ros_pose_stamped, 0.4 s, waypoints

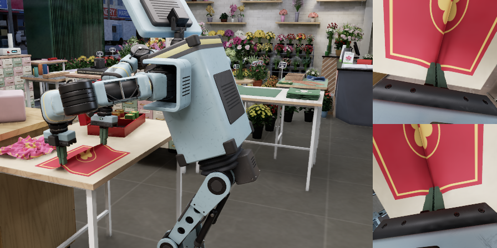R 404 111 37, 0 12 -99, 100 1 0, 2. L 403 378 37, -1 -7 -100, -100 0 1, 2. Base. Camera -511 1417 525, 36 -90 -25, -93 -37 2
right_pose: {position: {x: 0.4045, y: 0.1107, z: 0.0373}, orientation: {x: -0.702, y: -0.710, z: -0.042, w: 0.040}}
right_gripper: {position: 0.0016}
left_pose: {position: {x: 0.4033, y: 0.3783, z: 0.0368}, orientation: {x: 0.708, y: -0.705, z: 0.020, w: 0.029}}
left_gripper: {position: 0.0016}
base: {forward: 0.0000, left: 0.0000, turn_left: 0.000}

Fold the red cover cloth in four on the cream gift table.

right_pose: {position: {x: 0.3989, y: 0.0977, z: 0.1173}, orientation: {x: -0.702, y: -0.710, z: -0.038, w: 0.037}}
right_gripper: {position: 0.0000}
left_pose: {position: {x: 0.3978, y: 0.3653, z: 0.1268}, orientation: {x: 0.712, y: -0.702, z: 0.021, w: 0.028}}
left_gripper: {position: 0.0000}
